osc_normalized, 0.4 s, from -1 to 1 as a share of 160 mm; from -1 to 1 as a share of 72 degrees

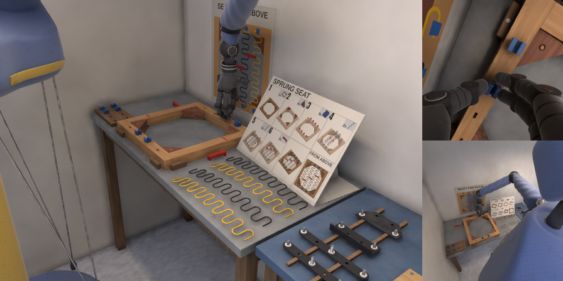R 756 -365 73, 0 0 -100, -100 -4 0, 12, tips 0 -18 176, 15 13 176, -15 19 178. Base. Camera -541 -1128 696, 75 49 -45, 55 -84 0

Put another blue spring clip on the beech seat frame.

[-0.002, 0.003, -0.043, 0.000, 0.000, 0.000, 0.99, 0.000, 0.000, 0.000, 0.000, 0.000, 0.000, 0.000, 0.000, 0.000, 0.000, 0.000, 0.000]
